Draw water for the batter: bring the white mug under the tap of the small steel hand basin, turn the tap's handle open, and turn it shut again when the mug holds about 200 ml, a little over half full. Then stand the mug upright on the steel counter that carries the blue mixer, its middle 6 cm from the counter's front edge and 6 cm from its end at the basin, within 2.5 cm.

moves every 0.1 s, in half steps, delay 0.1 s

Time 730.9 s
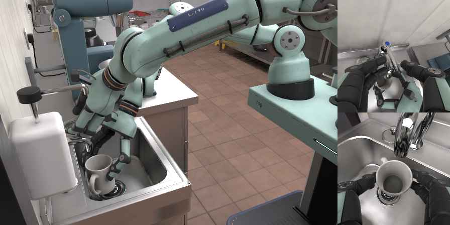C529 R447639421457571444421500561070t500453676i515546678m485547678e511556535 L439594414434570528492457590030t500527676i515475678m485475678e571523401

L496504502t500496500i500505500m500505500
Lt500496500i500505500m500505500
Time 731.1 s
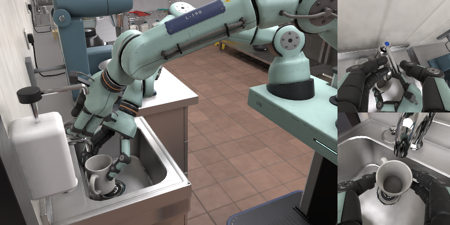C529 R447639421457571444421500561070t500453676i515546678m485547678e511556535 L439594415434570528492457590024t500525676i515478678m485478678e571523401

Lt500496500i500505500m500505500
Lt500496500i500505500m500505500
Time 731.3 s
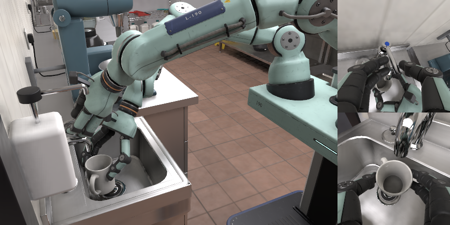C529 R447639421457571444421500561070t500453676i515546678m485547678e511556535 L439594415434570528492457590020t500523676i515480678m485480678e571523401

Lt500496500i500505500m500505500
Lt500496500i500505500m500505500
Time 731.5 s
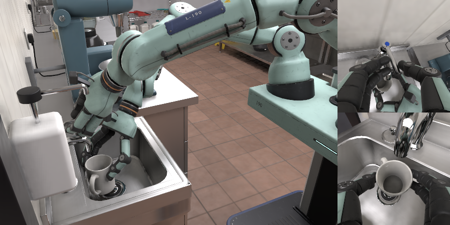C529 R447639421457571444421500561070t500453676i515546678m485547678e511556535 L439594415434569528492457590015t500521676i515483678m485483678e571523401

Lt500501500i500505500m500505500
Li500501500m500505500
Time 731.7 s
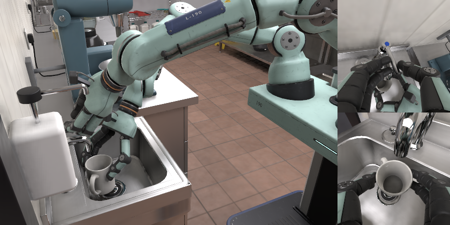C529 R447639421457571444421500561070t500453676i515546678m485547678e511556535 L439594415434569528492457590012t500520677i515485679m485486678e571523401

Lm500505500
Lm500505500
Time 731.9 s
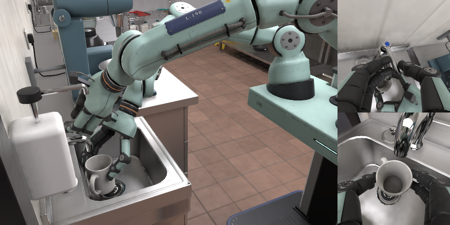C529 R447639421457571444421500561070t500453676i515546678m485547678e511556535 L439594414434569528492457590012t500522676i515485679m485490678e571523401

Lt500498499i500503499m500501499
Lt500495498i500505498m500502498
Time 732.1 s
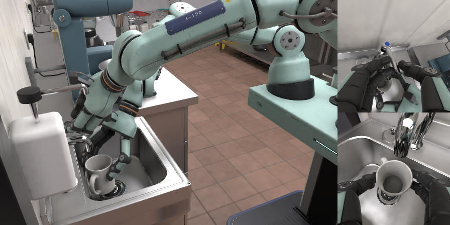C529 R447639421457571444421500561070t500453676i515546678m485547678e511556535 L439594415434570528492457590009t500521676i515486678m485491677e571523401

Li500506498
Lm500502499
Lt500496499
Lt500494498i500505498m500503499
Lt500493498i500506498
Lt500493498i500507498m500504499
L500498502500496500500t500492497i500508497m500504498
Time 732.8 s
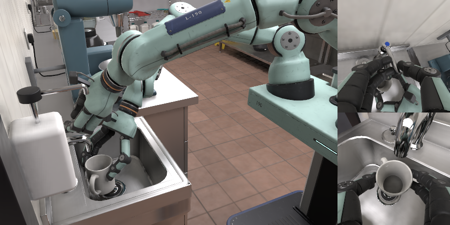C529 R447639421457571444421500561070t500453676i515546678m485547678e511556535 L439594415434570528492457590008t500520676i515486678m485492677e571523401

L498500506500490500500t500491497i500509497m500505498
L497500512500482500500t500490497i500509497m500506498
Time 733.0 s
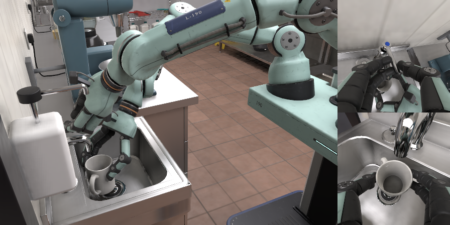C529 R447639421457571444421500561070t500453676i515546678m485547678e511556535 L439594415433570526490456589007t500519676i515487678m485492677e571522403

L495500520500474500500i500509497
L491500524500468500500t500492497m500507497
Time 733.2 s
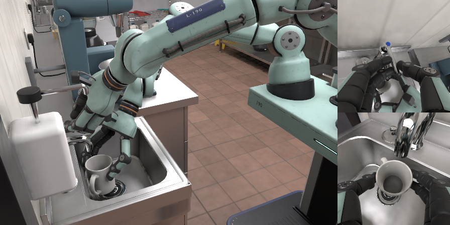C529 R447639421457571444421500561070t500453676i515546678m485547678e511556535 L438594416431570519480456588006t500518675i515487678m485491677e571520408

L487500525500466500500i500510496m500508496
R500498500 L487502523500466500500
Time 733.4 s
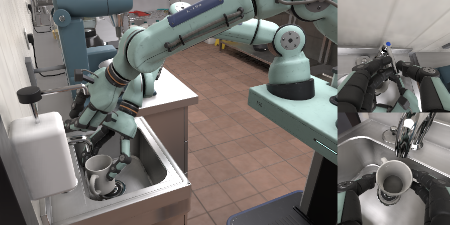C529 R447639421457571444421500561070t500453676i515546678m485547678e511556535 L437594417429569513472456585006t500518675i515487678m485491677e571519417

L485502521500464500500
L483500521498464500500
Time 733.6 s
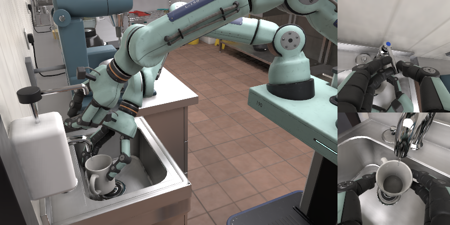C529 R447639421457571444421500561070t500453676i515546678m485547678e511556535 L436594419428570501459456579006t500518675i515487678m485492677e571520427

L481500521498464500500
L479500517498464500500
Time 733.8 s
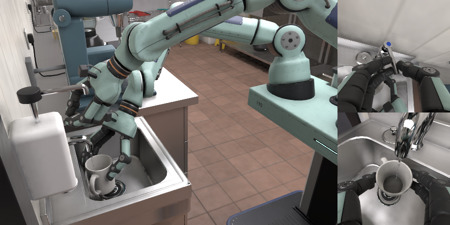C529 R447639421457571444421500561070t500453676i515546678m485547678e511556535 L435594421429570494451456575006t500518675i515487678m485492677e570524438

L479500515498466500500
L481500513498470500500
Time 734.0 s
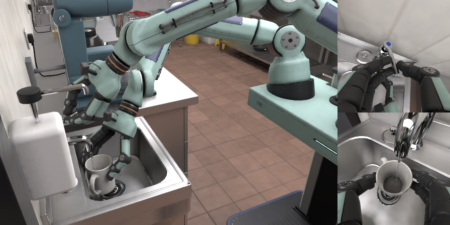C529 R447639421457571444421500561070t500453676i515546678m485547678e511556535 L433594422430570485441456568006t500518675i515487678m485492677e568531447

L482500509498478500500
R500498502 L488500507498486502500
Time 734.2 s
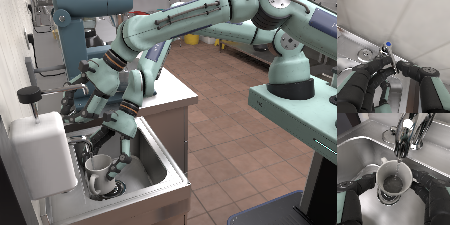C529 R447639421457571444421500561070t500453676i515546678m485547678e511556535 L432594424433570476433457561006t500518675i515487678m485492677e566537450

hold
hold
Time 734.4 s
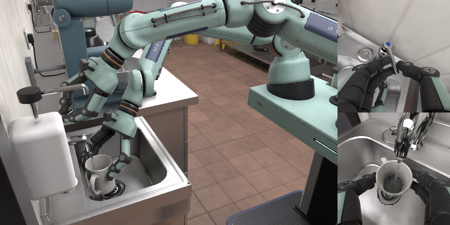C529 R447639421457571444421500561070t500453676i515546678m485547678e511556535 L431594424433570474432457559006t500518675i515487678m485492677e566539452

hold
hold
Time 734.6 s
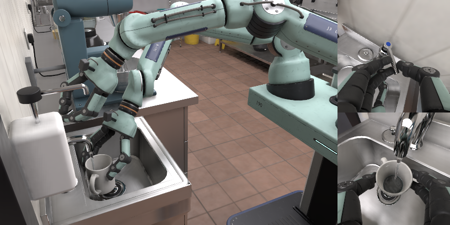C529 R447639421457571444421500561070t500453676i515546678m485547678e511556535 L431594424433570474432457559006t500518675i515487678m485492677e566539452

hold
hold
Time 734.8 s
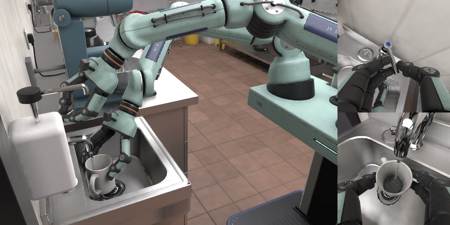C529 R447639421457571444421500561070t500453676i515546678m485547678e511556535 L431594424433569474432457559006t500518675i515487678m485492677e566539452

hold
hold
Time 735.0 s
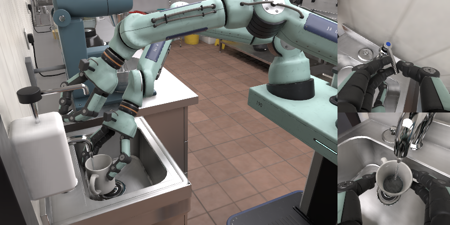C529 R447639421457571444421500561070t500453676i515546678m485547678e511556535 L431594424433569474432456559006t500518675i515487678m485492677e566539452

R500498500
hold
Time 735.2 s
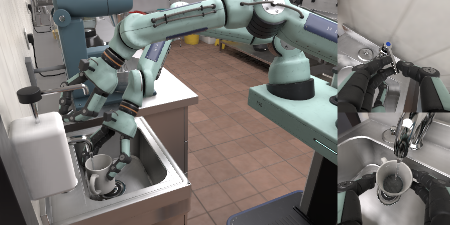C529 R447639421457571444421500561070t500453676i515546678m485547678e511556535 L431594424433569474432456559006t500518675i515487678m485492677e566539452

hold
hold
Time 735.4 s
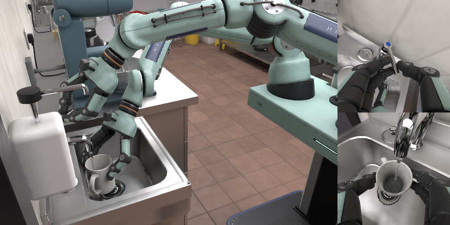C529 R447639421457571444421500561070t500453676i515546678m485547678e511556535 L431594424433569474432456559006t500518675i515487678m485492677e566539452

hold
hold
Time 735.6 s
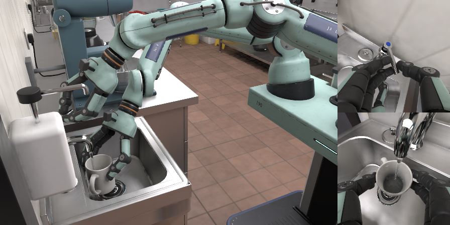C529 R447639421457571444421500561070t500453676i515546678m485547678e511556535 L431594424433569474432457559006t500518675i515487678m485492677e566539452

hold
hold
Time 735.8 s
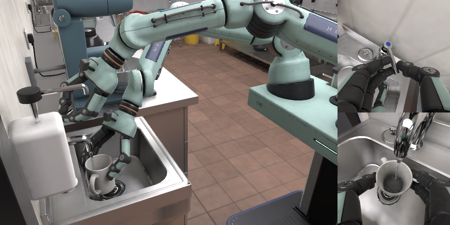C529 R447639421457571444421500561070t500453676i515546678m485547678e511556535 L431594424433569474432457559006t500518675i515487678m485492677e566539452

hold
hold
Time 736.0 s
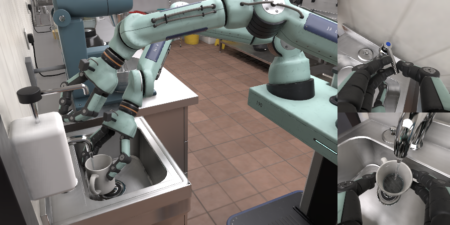C529 R447639421457571444421500561070t500453676i515546678m485547678e511556535 L431594424433569474432457559006t500518675i515487678m485492677e566539452

hold
hold
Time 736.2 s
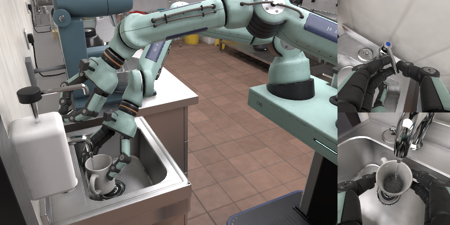C529 R447639421457571444421500561070t500453676i515546678m485547678e511556535 L431594424433569474432457559006t500518675i515487678m485492677e566539452

hold
hold
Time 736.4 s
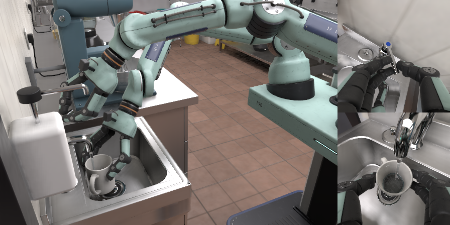C529 R447639421457571444421500561070t500453676i515546678m485547678e511556535 L431594424433569474432457559006t500518675i515487678m485492677e566539452

hold
hold
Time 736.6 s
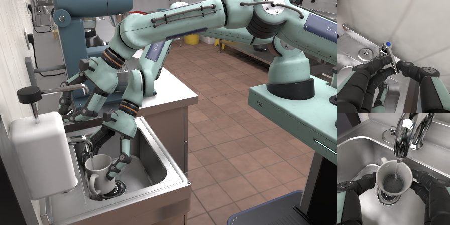C529 R447639421457571444421500561070t500453676i515546678m485547678e511556535 L431594424433569474432457559006t500518675i515487678m485492677e566539452

hold
hold
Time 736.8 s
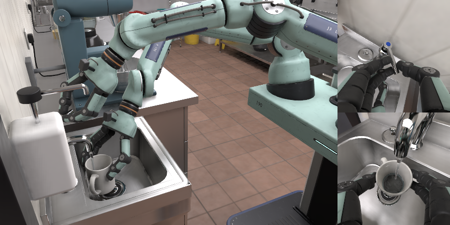C529 R447639421457571444421500561070t500453676i515546678m485547678e511556535 L431594424433569474432457559006t500518675i515487678m485492677e566539452

hold
hold
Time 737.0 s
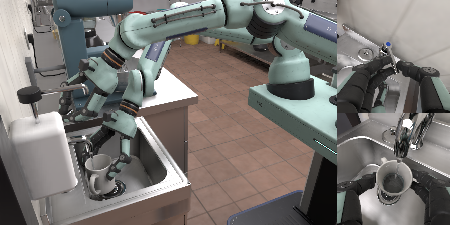C529 R447639421457571444421500561070t500453676i515546678m485547678e511556535 L431594424433569474432457559006t500518675i515487678m485492677e566539452

hold
hold
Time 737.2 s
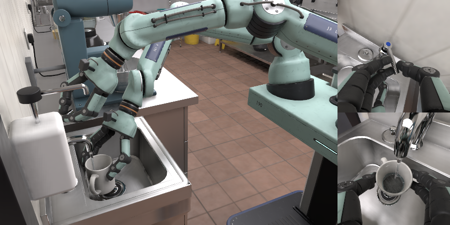C529 R447639421457571444421500561070t500453676i515546678m485547678e511556535 L431594424433569474432457559006t500518675i515487678m485492677e566539452

hold
hold
